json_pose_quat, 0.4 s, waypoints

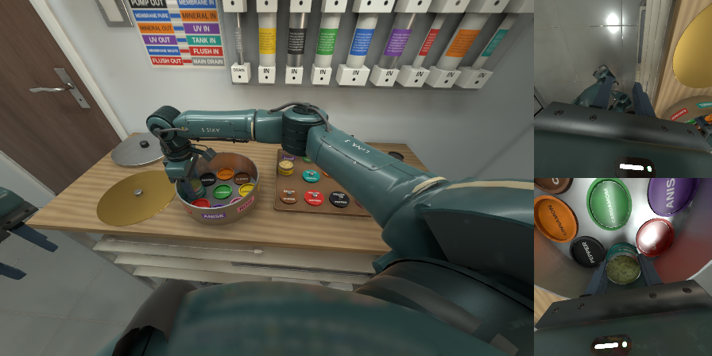R 533 1 853, -1 0 -100, -92 39 0, 50. L 383 265 950, -1 0 -100, 71 -70 0, 36. Base. Head -26 44. Camera 103 -36 1252, 64 -31 -70, -44 -90 0
{"right": {"position": [0.533, 0.001, 0.853], "rotation": [0.004, 0.550, -0.835, 0.000], "gripper": 0.050}, "left": {"position": [0.383, 0.265, 0.950], "rotation": [0.001, 0.923, 0.385, -0.003], "gripper": 0.036}, "base": [0.000, 0.000, 0.000], "head": [-0.455, 0.772]}

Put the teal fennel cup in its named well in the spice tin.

{"right": {"position": [0.533, 0.001, 0.851], "gripper": 0.065}, "left": {"position": [0.382, 0.265, 0.950]}, "base": [-0.001, 0.000, 0.000]}
